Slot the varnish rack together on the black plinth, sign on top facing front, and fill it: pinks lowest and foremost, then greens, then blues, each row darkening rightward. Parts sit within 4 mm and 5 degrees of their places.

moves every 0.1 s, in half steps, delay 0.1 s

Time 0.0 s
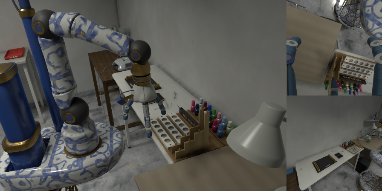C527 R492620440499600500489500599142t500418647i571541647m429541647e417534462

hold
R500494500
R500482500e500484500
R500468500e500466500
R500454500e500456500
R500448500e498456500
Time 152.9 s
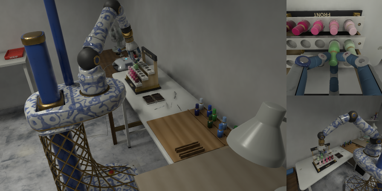C527 R471649683517598505519491598013t500484646i512506646m487507646e453545610

R500498500m512488492
hold
R500502502498500498500
R500504502496500496500
R502506502496498496500
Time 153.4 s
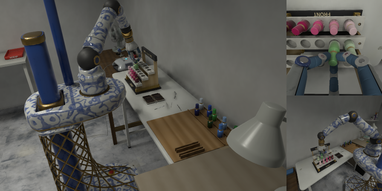C527 R471649683519598504519492598013t500483646i512506645m487506646e453546611

R502506502496498496500
R502510502
R500514500
R500514500
R500510500
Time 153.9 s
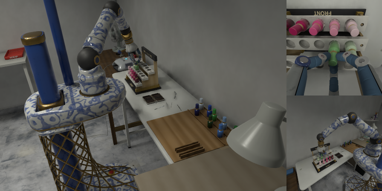C527 R472652683521598503518494598013t500483646i512506645m487506646e452548612

R498506500
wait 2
Ri490491493m512489492
R500500500t500511495i492493495m509491494
R500504500t500504498i497497498m503497498
R500506500t500499500i501500500m499500500
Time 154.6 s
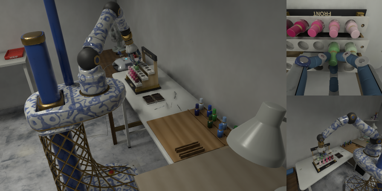C527 R472653683521598503518493598014t500483646i512506646m487506646e452549613

R500504498t500499500i501501500m499501500
R500504498t500498500i502501500m499501500
Rt500498500i502501500m498501500
R500498500t500494500i506503500m494503500
R496480498t500494500i508505500m493504500
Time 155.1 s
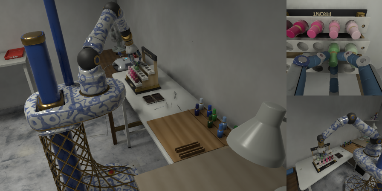C527 R472654683521598503518494598020t500480647i514507646m485508646e452549613

R495464492t500496500
R500458468i504503501
R511462441
R525474414m500501500
R532490400
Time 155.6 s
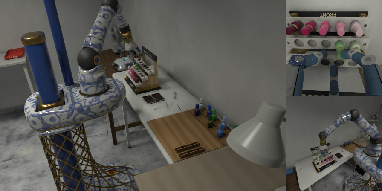C527 R473646674521598503518493598034t500475647i522512647m478512646e452537603

R536498394
R536500394
R538500395
R540500397
R548502399500502498500
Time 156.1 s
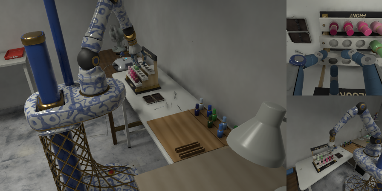C527 R483645646521598504518493598034t500475647i522512647m478512646e453526587

R554504402
R559506406
R565508411
R573510415
R576512420
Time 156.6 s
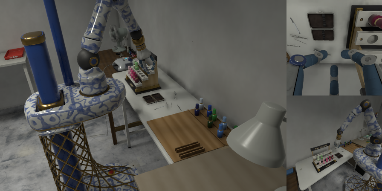C527 R498647621521598504518492598034t500475647i522512647m478512646e458522575

R580512424500500498500
R584514428
R586514428500500498500
R584514428
R582514426500500498500
